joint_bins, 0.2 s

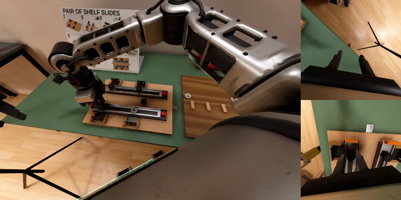R joints 95 3 -103 87 -84 78 9, 403 61 38, 0 0 -100, 96 -28 0, 32. L joints 101 66 -103 102 94 -86 35, 433 339 77, 0 0 -100, 0 100 0, 52. Torso joints 383. Base. Head -25 54. Camera 106 -30 391, 53 -24 -81, -42 -91 0

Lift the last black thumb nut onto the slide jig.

132 126 123 127 133 124 208 74 128 128 128 128 128 129 128 120 129 128 128 128 128 128
